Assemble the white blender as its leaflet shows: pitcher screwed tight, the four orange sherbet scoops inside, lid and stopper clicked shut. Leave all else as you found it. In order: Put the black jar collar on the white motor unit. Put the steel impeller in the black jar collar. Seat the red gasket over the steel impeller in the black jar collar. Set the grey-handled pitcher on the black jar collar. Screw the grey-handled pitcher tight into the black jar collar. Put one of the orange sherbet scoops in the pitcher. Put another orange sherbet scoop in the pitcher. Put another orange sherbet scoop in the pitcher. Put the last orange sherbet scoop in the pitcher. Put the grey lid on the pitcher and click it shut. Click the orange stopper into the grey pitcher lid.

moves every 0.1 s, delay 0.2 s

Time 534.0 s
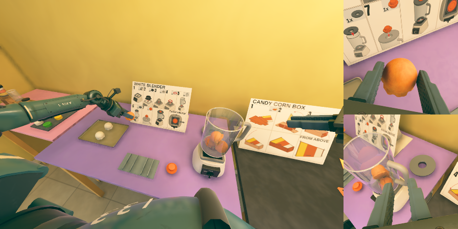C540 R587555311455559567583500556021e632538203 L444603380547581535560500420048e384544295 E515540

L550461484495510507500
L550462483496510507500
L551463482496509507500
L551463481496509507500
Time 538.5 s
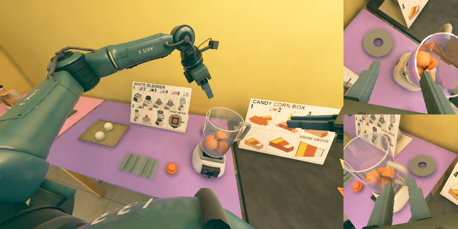C540 R587555311455559567583500556021e632538203 L534553357560579509515500401058e433527324 E515540

L490494521502497491500
L495496510
L498499503
L500500500500500500500
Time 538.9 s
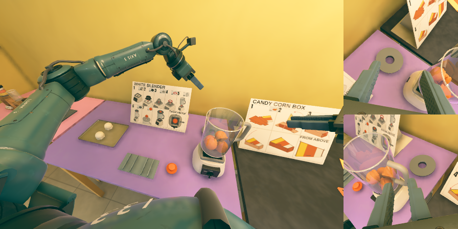C540 R587555311455559567583500556021e632538203 L529551368571569514519500402058e427532324 E515540

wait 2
B500501492
B500504479
B501506464
B501509451
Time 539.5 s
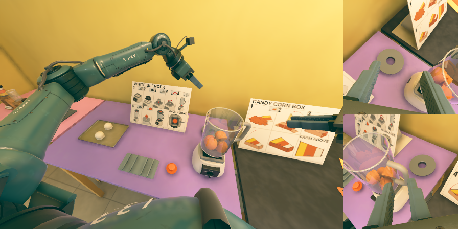C540 R587555311455559567583500556021e632538202 L529551368571569514519500402058e428532324 E515540

B501510440
B501512431
B502512427
B502513425
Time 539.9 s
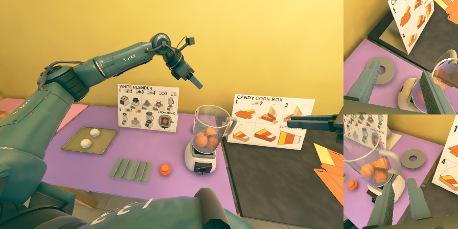C540 R587555311455559567583500556021e631538200 L529551368571569514519500402058e429532326 E515540

B502512427
B501512432
B501510440
B501508451
